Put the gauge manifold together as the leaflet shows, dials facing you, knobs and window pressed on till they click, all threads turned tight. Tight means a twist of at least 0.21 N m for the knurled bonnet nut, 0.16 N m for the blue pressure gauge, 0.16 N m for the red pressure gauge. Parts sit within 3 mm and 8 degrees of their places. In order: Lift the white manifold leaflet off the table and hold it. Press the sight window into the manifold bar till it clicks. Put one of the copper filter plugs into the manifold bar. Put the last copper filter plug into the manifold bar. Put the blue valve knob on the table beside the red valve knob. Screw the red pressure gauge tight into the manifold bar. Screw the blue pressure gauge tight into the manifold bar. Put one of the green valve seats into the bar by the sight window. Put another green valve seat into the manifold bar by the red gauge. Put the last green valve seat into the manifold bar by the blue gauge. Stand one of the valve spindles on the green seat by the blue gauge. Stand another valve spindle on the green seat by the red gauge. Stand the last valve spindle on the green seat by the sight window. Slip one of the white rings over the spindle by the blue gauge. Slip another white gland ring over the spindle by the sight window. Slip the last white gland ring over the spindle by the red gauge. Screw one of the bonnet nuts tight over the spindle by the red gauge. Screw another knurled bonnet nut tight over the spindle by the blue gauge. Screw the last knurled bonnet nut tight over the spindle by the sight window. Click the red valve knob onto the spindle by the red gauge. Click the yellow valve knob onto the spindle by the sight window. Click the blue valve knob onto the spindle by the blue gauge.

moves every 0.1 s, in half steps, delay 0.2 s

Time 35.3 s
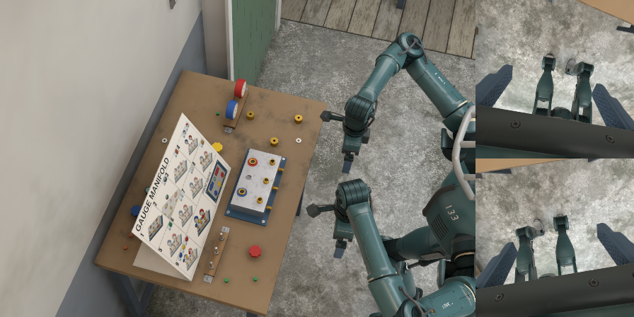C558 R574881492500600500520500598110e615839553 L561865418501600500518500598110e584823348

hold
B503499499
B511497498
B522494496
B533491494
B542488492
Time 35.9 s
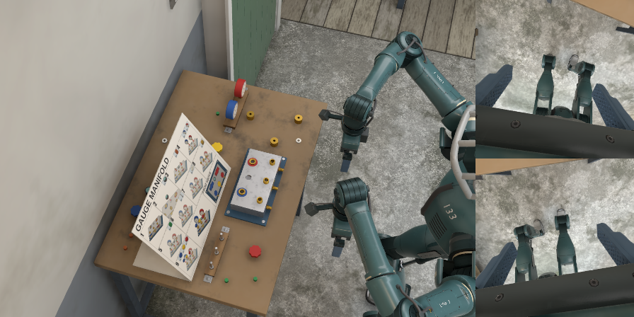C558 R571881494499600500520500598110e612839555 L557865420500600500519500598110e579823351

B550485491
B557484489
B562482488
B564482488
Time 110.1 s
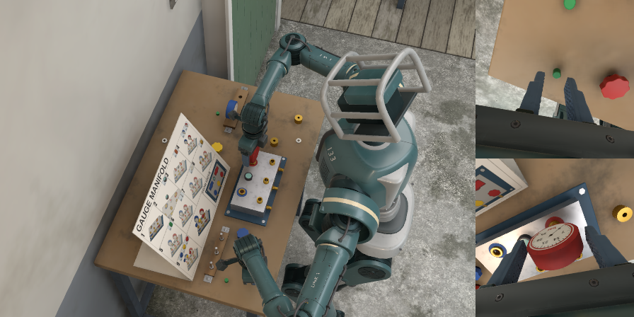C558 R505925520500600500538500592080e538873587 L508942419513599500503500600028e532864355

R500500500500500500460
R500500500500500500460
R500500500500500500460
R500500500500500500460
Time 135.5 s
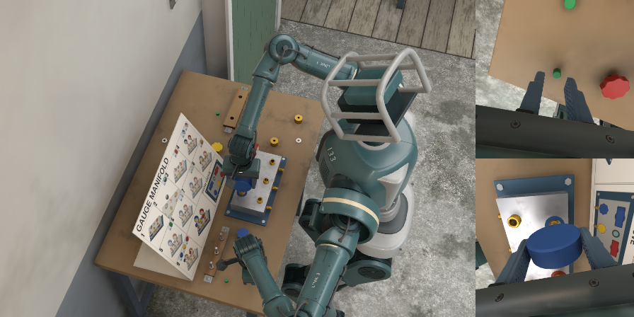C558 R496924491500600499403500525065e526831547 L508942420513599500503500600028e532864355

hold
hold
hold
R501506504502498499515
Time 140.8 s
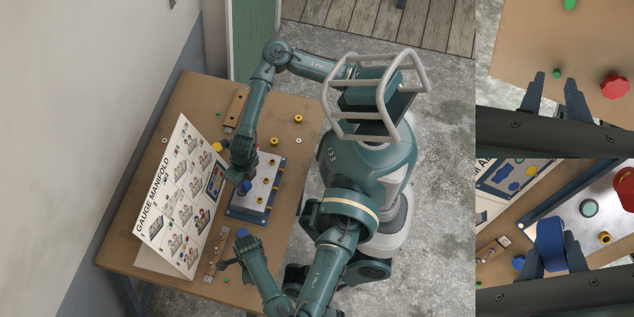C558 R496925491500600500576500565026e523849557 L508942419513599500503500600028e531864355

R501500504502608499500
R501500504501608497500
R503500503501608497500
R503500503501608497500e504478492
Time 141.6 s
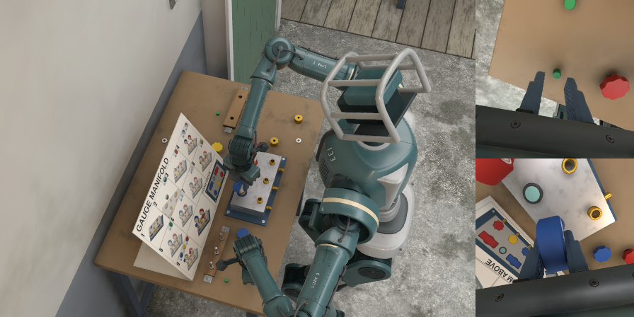C558 R495925491499600500565501424026e523842554 L508942419513599500503500600028e532864355

R505502502499608498500
R505502502499608498500
R505502502499608498500
R505502502499608498500e505476483
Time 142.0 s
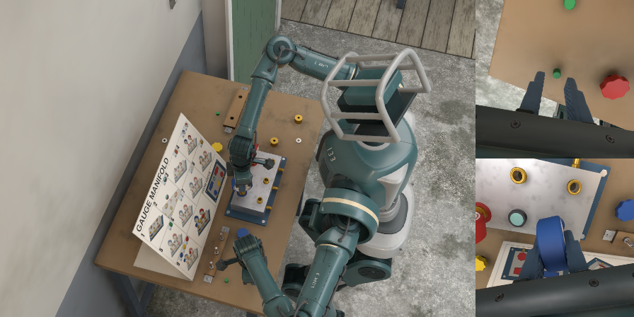C558 R495925491499600500492500400026e524838552 L508942419513599500503500600028e532864355

R504502501499608498500
R504502501499608498500
R504502501499608498500
R504502501499608498500
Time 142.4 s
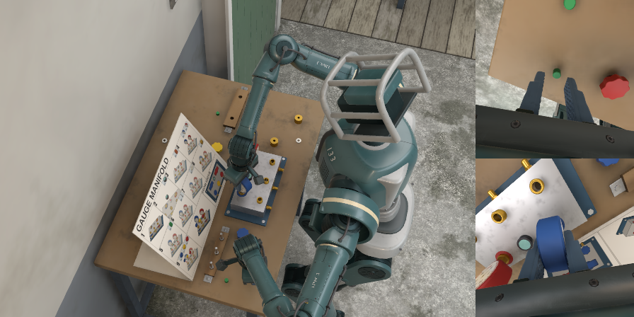C558 R496925491499600500418500443026e525833549 L508942419513599500503500600028e532864355

R504502501499606498500
R503502501499606498500
R503502501499584498500e510474473
R503502501499542498500
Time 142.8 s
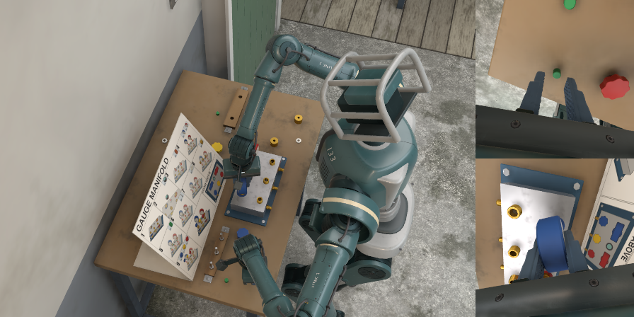C558 R496925491500600500402500518026e527827544 L508942419513599500503500600028e532864355

hold
hold
R503502501499500498540
R503502501499500498540
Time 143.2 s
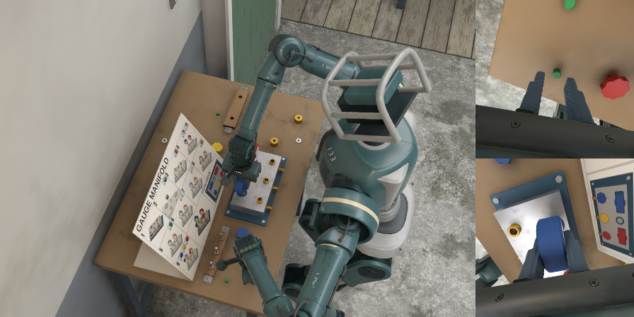C558 R496925491500600500407500536026e528825541 L508942419513599500503500600028e531864355

R500502500500500500540
R498500501500500500540
R500498500500500500533
R500498500
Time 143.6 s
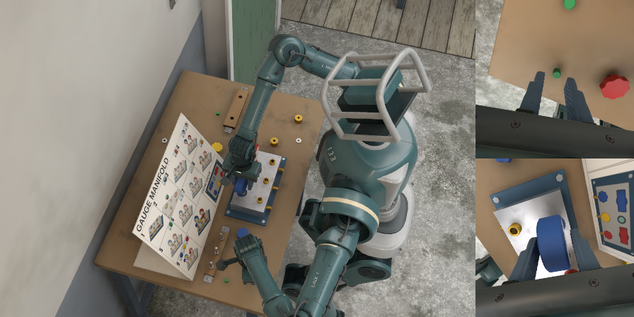C558 R496925491500600500407500536052e528825541 L508942420513599500503500600028e531864355

hold
hold
R500502500500492500500
R500500500500456500500
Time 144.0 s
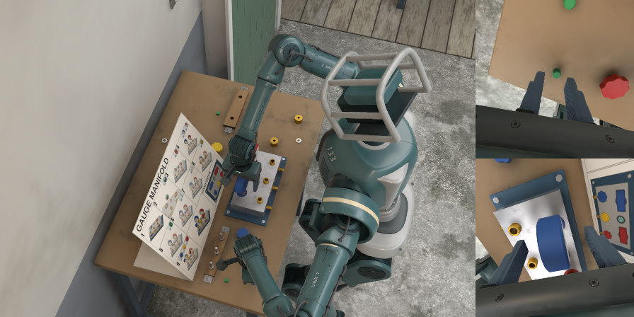C558 R496925491500600500407500536080e528825541 L508942419513599500503500600028e532864355

R500500500498416501500
R500500500498398501500
R500500500500396500500
R499500498500394500500
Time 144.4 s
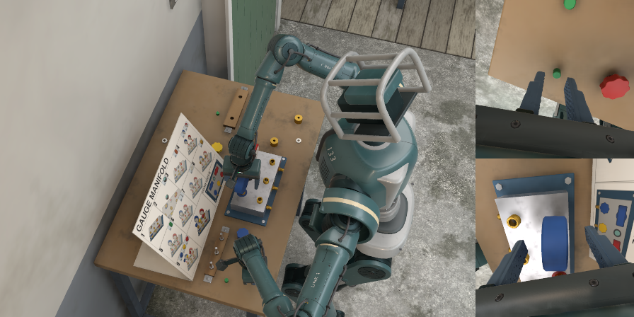C558 R496925491500600500400500496080e527829546 L508942419513599500503500600028e532864355

R499500498500394500500
R500500500500394500500
R500500500500394500500
R500500500498394501500
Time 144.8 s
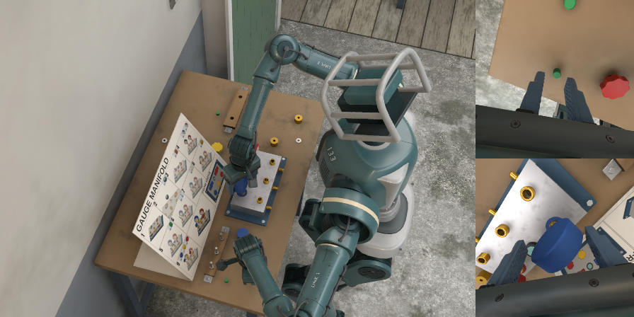C558 R496925491500600500440500420080e525835550 L508942419513599500503500600028e532864355

R500500500498394501500
R500500500500394500500
R501500497500394500500
R500500500500396500500e498514507
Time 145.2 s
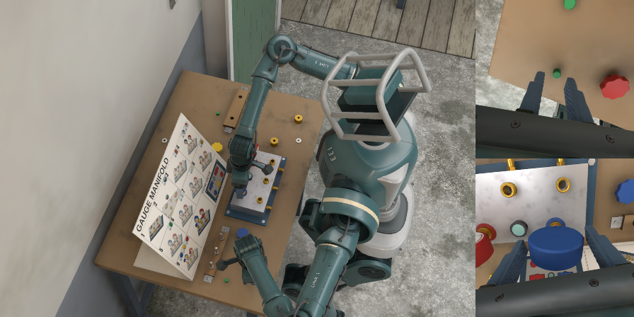C558 R496925491500600500504500400080e524840553 L508942420513599500503500600028e532864355

R500500500500396500500
R500500500500394500500
R500500500498394501500
R500500500498394501500
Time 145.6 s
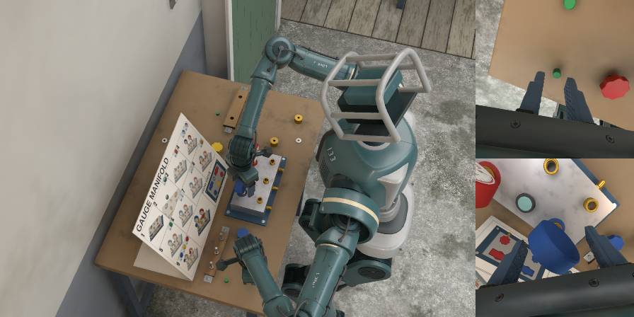C558 R496925491500600501573500432080e523843555 L508942419513599500503500600028e532864355

R500500500500394500500
R500502500500394500500e499508503
R499500498500394500500
R500500500500394500500
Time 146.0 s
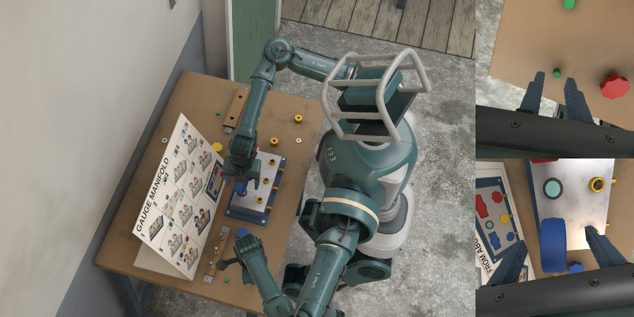C558 R496925491500600500600500504080e523847557 L508942419513599500503500600028e532864355

R500500500500394500500
R500500500500394500500
R500500500498400501500
R500500500500438500500
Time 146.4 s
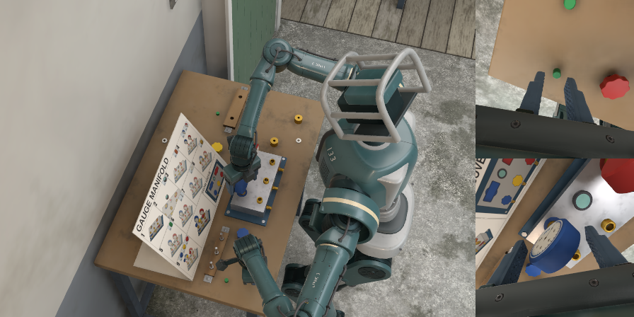C558 R496925491500600500568500573080e522850558 L508942419513599500503500600028e532864355

hold
R499500498500496500500
R500500500500500500460
R500500500500500500460
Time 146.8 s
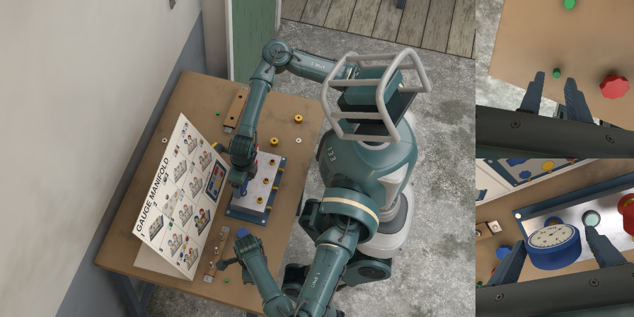C558 R496925491500600500536500593080e522851558 L508942419513599500503500600028e532864355

R500500500500500500460
R500500500500500500460
R501500502500508500490
R501500502500544500490
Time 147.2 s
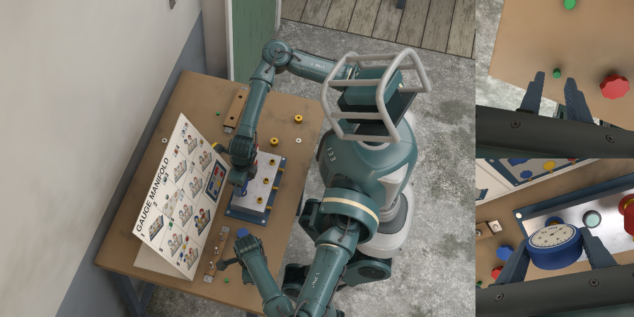C558 R496925491500600500536500593065e522851558 L508942419513599500503500600028e532864355

R501500502500584500490e501488497
R501500502500604500500
R501500502499608498500
R501500502499606498500e502482495
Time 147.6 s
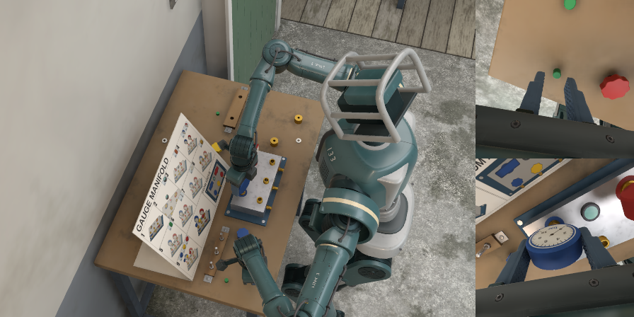C558 R496925491499600500570500572065e523849558 L508942419513599500503500600028e532864355

R501500504501606497500
R501500504502608499500
R503500503501608497500
R503500503501608497500
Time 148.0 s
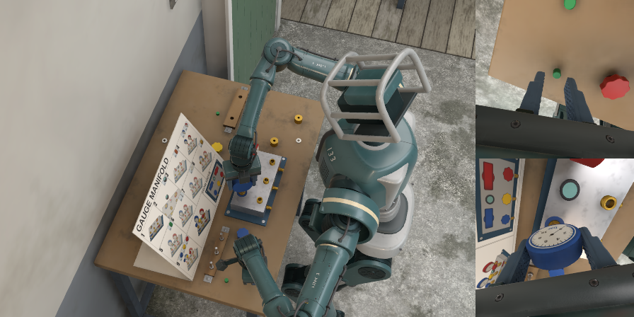C558 R496925491499600500600501502065e523846556 L508942419513599500503500600028e532864355

R503500503501608497500
R503500503501608497500
R503500503501606497500
R505500502501608497500e504480492
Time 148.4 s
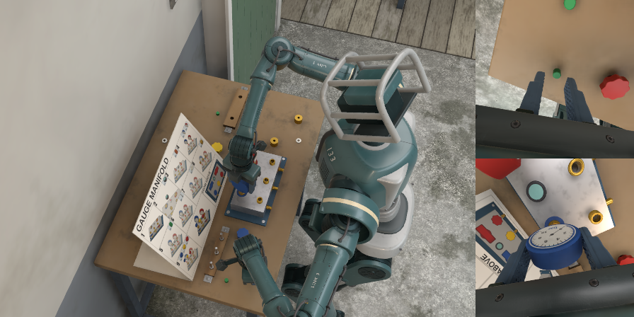C558 R496925491499600500572501430065e523843555 L508942419513599500503500600028e532864355

R505502502499608498500
R505502502499606498500
R505502502499608498500e505476485
R505502502499608498500
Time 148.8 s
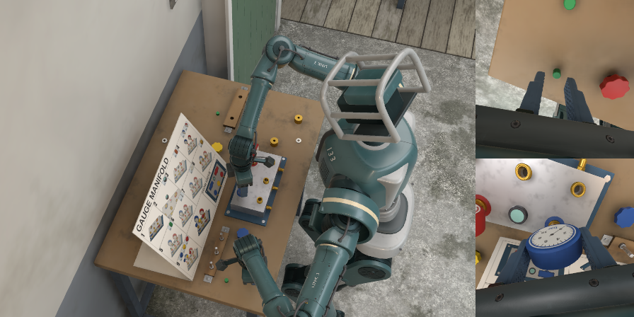C558 R495925491499600500501500400065e524839553 L508942419513599500503500600028e532864355

R504502501499608498500
R504502501499608498500
R504502501499608498500
R504502501499608498500
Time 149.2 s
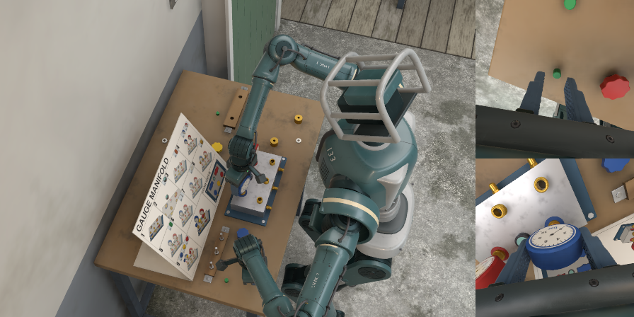C558 R496925491499600500430500428065e525833549 L508942419513599500503500600028e532864355

R504502501499608498500
R503502501499608498500
R503502501500600500500e511470471
R503502501500562500500
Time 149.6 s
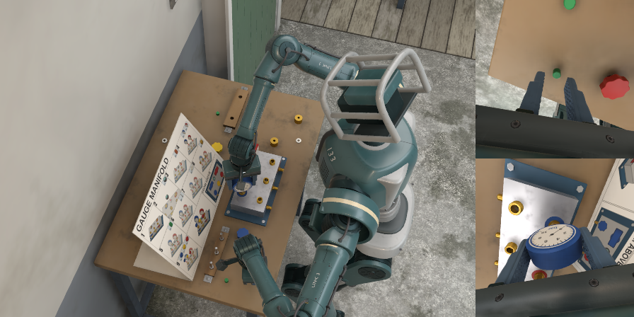C558 R496925491500600500400500499065e527828544 L508942419513599500503500600028e532864355

hold
R501502502500504500500
hold
hold
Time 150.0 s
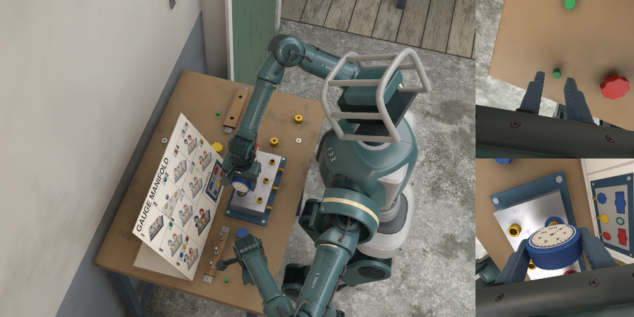C558 R496925491500600500407500536065e528826542 L508942419513599500503500600028e532864355

R501502502500500500515
hold
hold
hold
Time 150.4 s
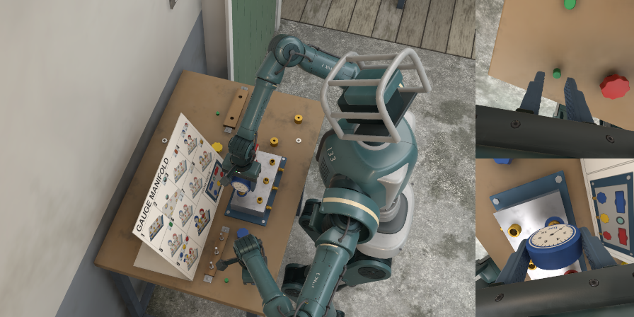C558 R496925491500600500407500537071e528826542 L508942419513599500503500600028e532864355

R500500500500492500500
R502500499500456500500
R502500499499416498500
R499500498499396498500
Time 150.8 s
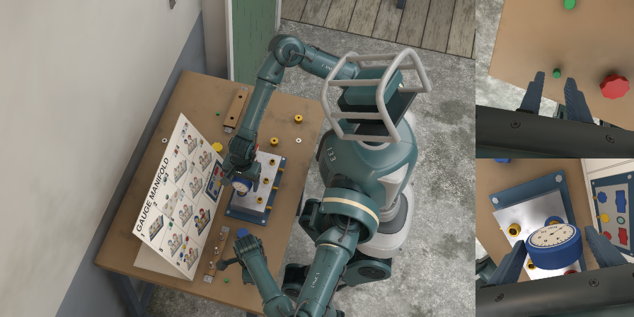C558 R496925491500600500405500531080e528826543 L508942419513599500503500600028e532864355

R497500499498394501500
R500500500498394501500
R500500500498394501500
R500500500500394500500
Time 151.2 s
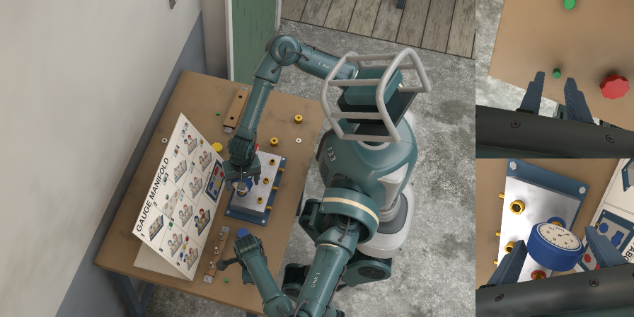C558 R496925491500600500414500449080e525832548 L508942419513599500503500600028e532864355

R500500500500394500500
R500500500498396501500e497514510
R500500500498394501500
R500498500501394502500
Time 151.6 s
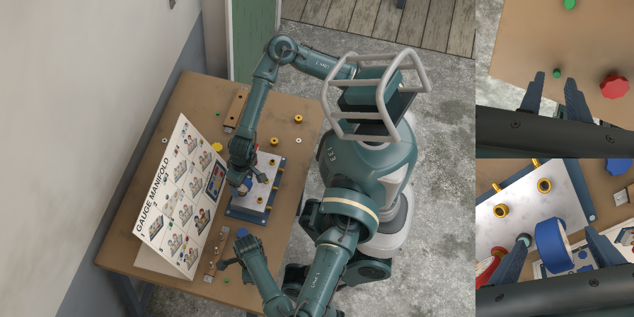C558 R496925491501600500466500406080e524837552 L508942419513599500503500600028e532864355

R500500500500394500500
R499500498500396500500
R499500498498394501500
R500500500498394501500
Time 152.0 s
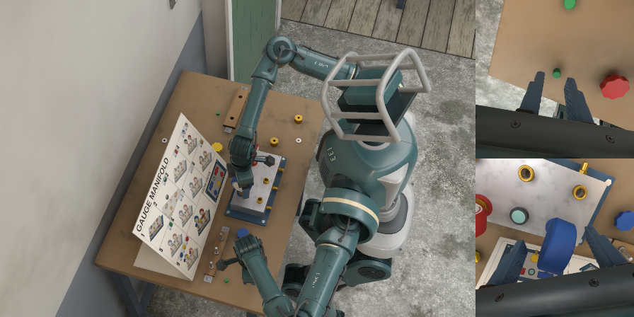C558 R496925491500600501542500409080e523841554 L508942419513599500503500600028e532864355

R500500500500394500500
R500500500500396500500
R500500500500394500500e499508504
R501500502500394500500
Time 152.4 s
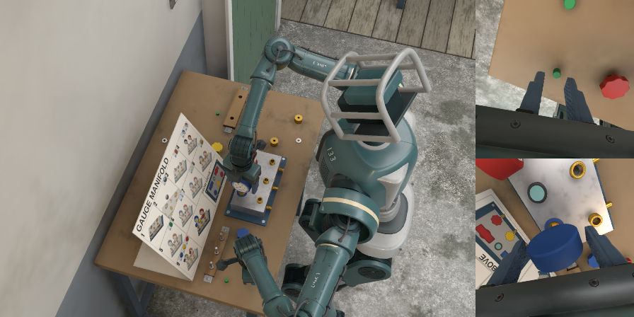C558 R496925491500600500594500466080e523846556 L508942420513599500503500600028e532864355

R500500500500394500500
R499500498498394501500
R500500500498394501500
R500500500500396500500
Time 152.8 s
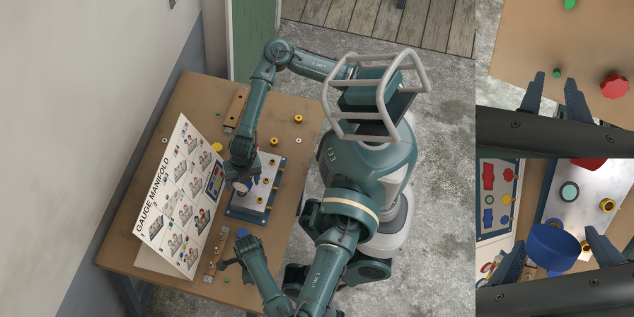C558 R496925491500600500591500542080e523848557 L508942419513599500503500600028e532864355

R500500500500402500500
R500500500500438500500
R500500500500478500500
R500500500500496500500
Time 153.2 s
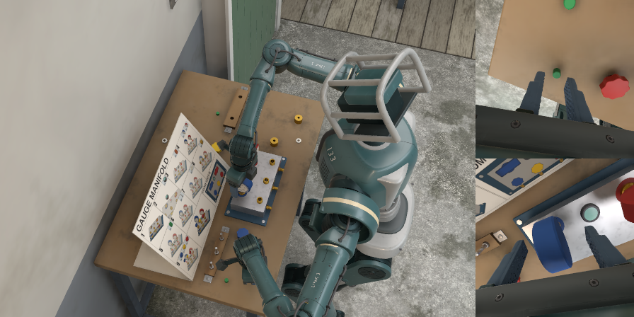C558 R496925491500600500540500592080e522851559 L508942419513599500503500600028e532864355

R500500500500500500460
R500500500500500500460
R500500500500500500460
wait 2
R499500498500500500460
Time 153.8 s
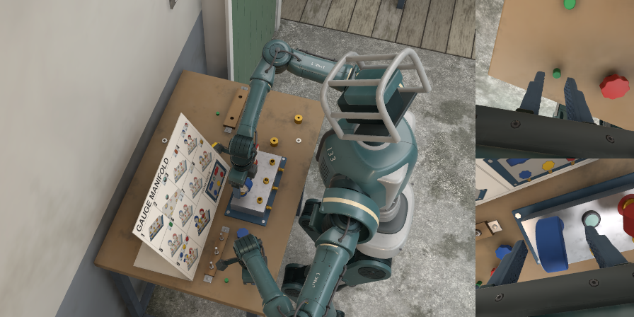C558 R496925491500600500536500593080e522851559 L508942419513599500503500600028e532864355

R499500498500500500460
R500500500500500500460
R500500500500500500460
R500500500500500500460
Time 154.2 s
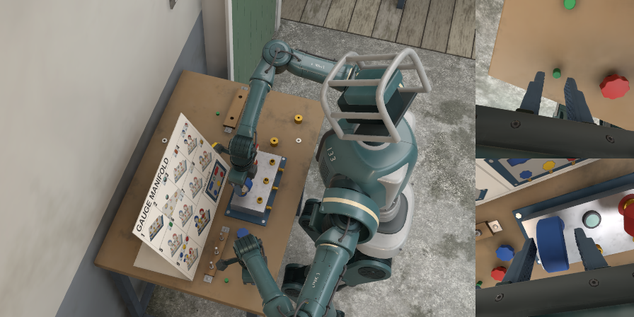C558 R496925491500600500536500593040e522851558 L508942419513599500503500600028e532864355

hold
hold
R501500502500508500500
R501500502500544500500e501488497
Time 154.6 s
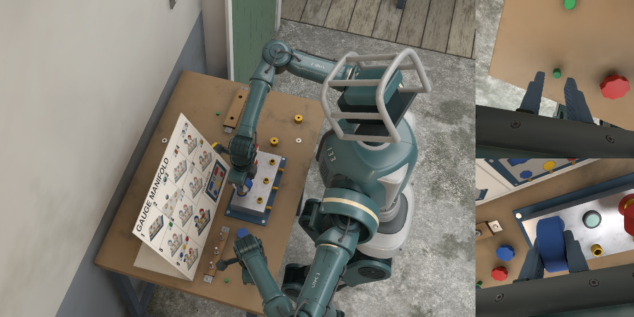C558 R496925491500600500536500593026e522851558 L508942419513599500503500600028e532864355

R501500502500584500500
R501500502500602500500
R501500502500606500500
R501500502502608499500
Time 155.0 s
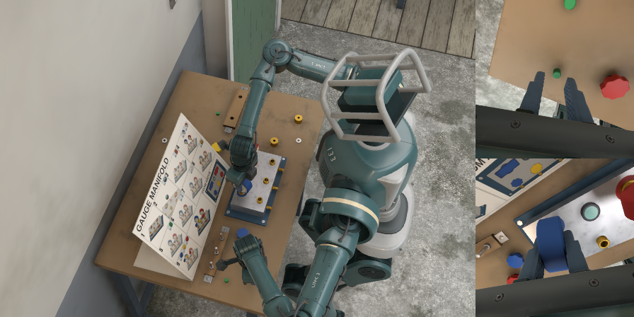C558 R496925491500600500570500572026e523849557 L508942419513599500503500600028e532864355

R501502502502608499500e502482493
R501502504501608497500
R503502503501606497500
R503502503501606497500
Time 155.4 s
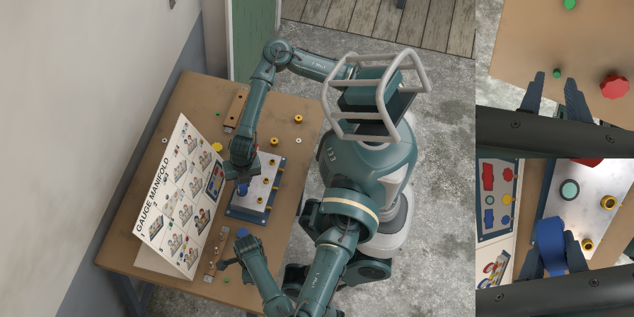C558 R496925491499600500600501501026e523846556 L508942419513599500503500600028e532864355

R503502503501606497500
R503502503501606497500
R503502503501608497500e503480490
R503502503501606497500
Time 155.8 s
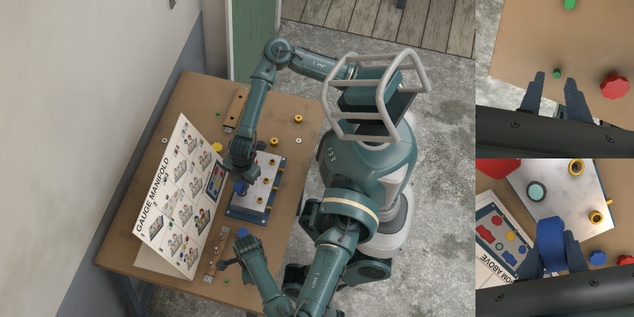C558 R496925491499600500572501430026e523843555 L508942419513599500503500600028e532864355

R505502502501606497500
R505502502499608498500
R505502502499606498500
R505502502499606498500e505476483
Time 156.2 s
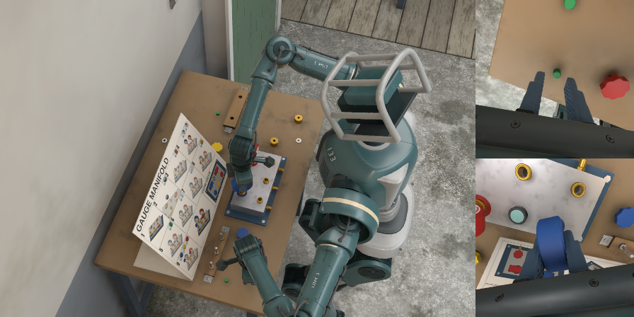C558 R495925491499600500491500400026e524839553 L508942419513599500503500600028e532864355

R504502501499606498500
R504502501499606498500
R504502501499606498500
R504502501499606498500
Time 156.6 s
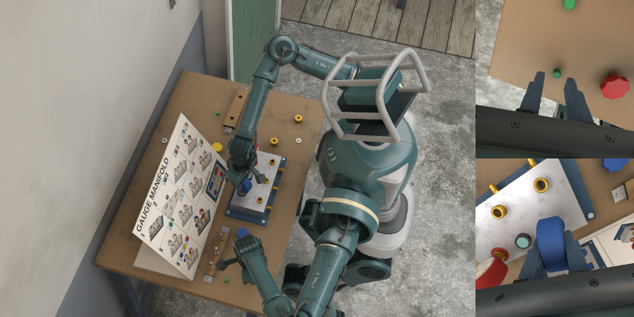C558 R496925491499600500430500429026e525833549 L508942419513599500503500600028e532864355

R504502501499606498500
R503502501499606498500
R503502501499600498500e511470471
R503502501499564498500
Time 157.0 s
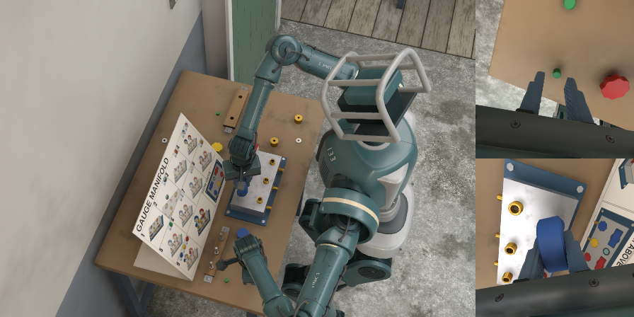C558 R496925491500600500400499508026e527828544 L508942419513599500503500600028e532864355

R503502501499526498500
hold
hold
L503522503
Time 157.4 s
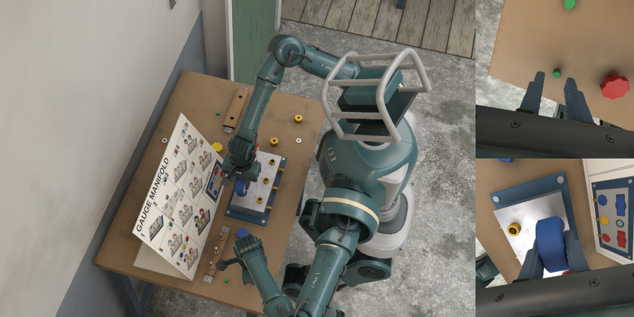C558 R496925491500600500406500533027e528825542 L508942419513599500503500600028e531864355

L506542506
L504538505
L501522502
hold
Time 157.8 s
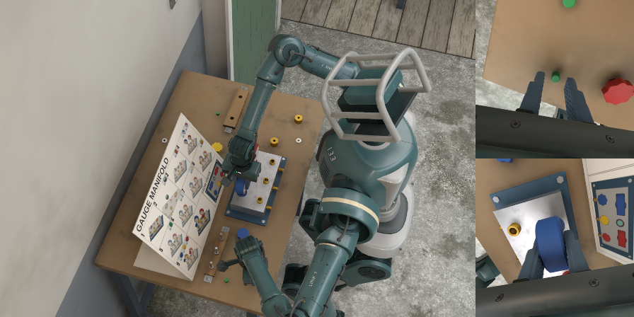C558 R496925491500600500406500533026e528825542 L509947420513599500503500600028e528864357

hold
L499498498
R503502501500506500540 L501490497500500500472
R503502501500506500540 L502488499
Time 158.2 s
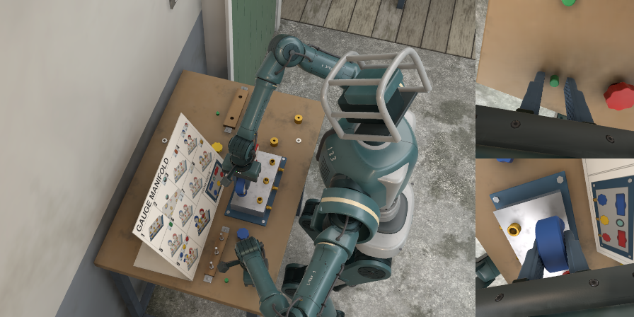C558 R496925491500600500406500533026e528825542 L509948420512599500503500600028e528864357

R501502502499506498540
R498500501499504498540
R498500501500502500534
hold
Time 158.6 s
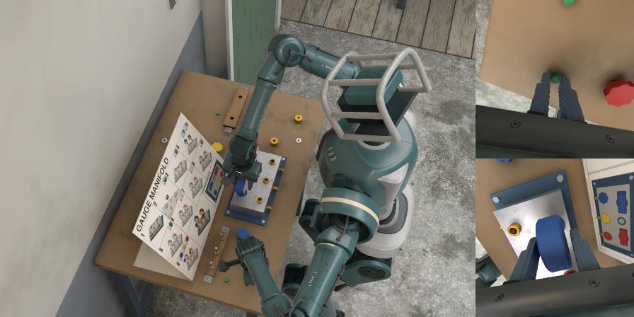C558 R496926491500600499407500536051e528826542 L509946420512599500503500600011e529864356

hold
hold
hold
hold
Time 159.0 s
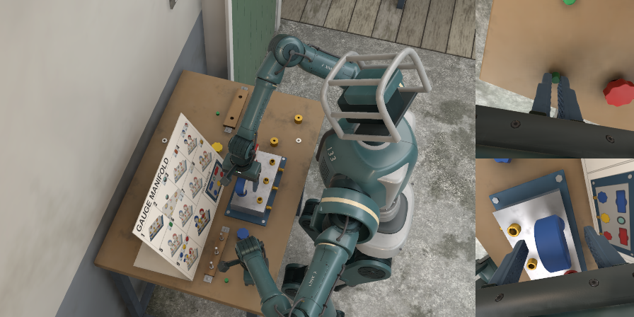C558 R496926491500600500407500536080e528825542 L509946420512599500503500600010e529864356

R500476500 L501476502
R499450503500496500500 L501452510500502500500
R495428521500488500500 L504440537500504500500
R489424542500480500500 L507442563499504498500
